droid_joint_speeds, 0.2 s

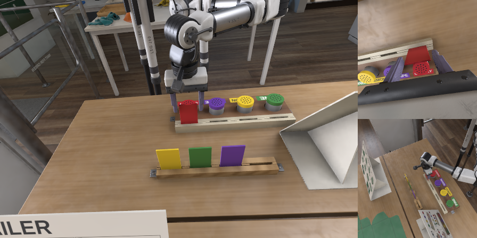R joints -32 97 86 110 82 92 124, 665 -189 100, -1 0 -100, -38 -92 0, 67. Torso joints 633. Base. Camera 1087 -356 478, -70 22 -68, 38 92 -9

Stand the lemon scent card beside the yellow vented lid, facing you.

[0.00, 0.05, -0.07, -0.02, -0.07, 0.05, 0.01, 0.39, 0.000, 0.000, 0.000, 0.00]
